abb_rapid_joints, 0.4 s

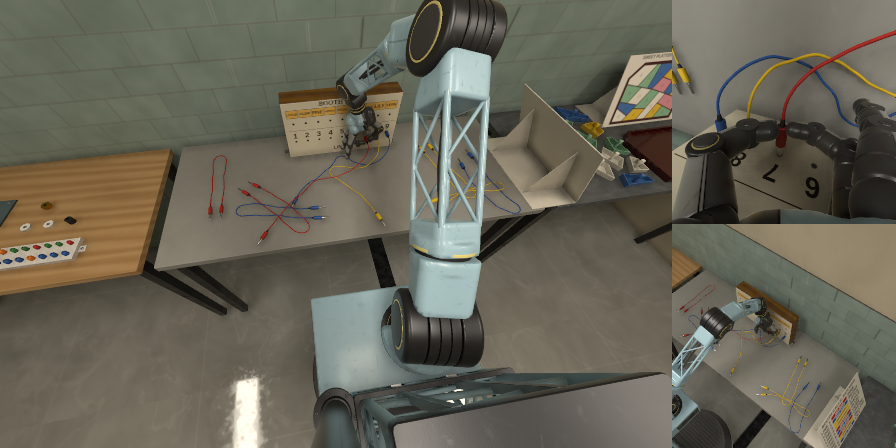R joints 11 46 20 87 -42 53 -65, 835 -61 79, 8 -30 -95, -7 95 -31, 7, tips 0 -18 157, 30 98 175, 0 12 161, -30 103 173. Torso joints 494. Base. Camera 8 193 781, 52 -8 -85, -14 -99 0
MoveAbsJ [11.4,45.7,20.0,87.2,-41.8,52.6,-65.0], vmax, fine, tool0;
g_MoveTo 7.1;
Set_thumb [0.0,-18.2,156.6];
Set_index [30.3,98.1,175.3];
Set_middle [0.0,12.2,160.5];
Set_ring [-30.3,103.3,173.2];
Set_torso [494.4];
Set_base [0.0,0.0,0.0];

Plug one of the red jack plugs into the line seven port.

MoveAbsJ [11.2,46.3,20.0,86.1,-42.0,52.6,-65.5], vmax, fine, tool0;
g_MoveTo 0.0;
Set_thumb [0.0,-6.2,150.4];
Set_index [30.3,97.8,175.4];
Set_middle [0.0,-9.7,146.5];
Set_ring [-30.3,109.2,169.0];
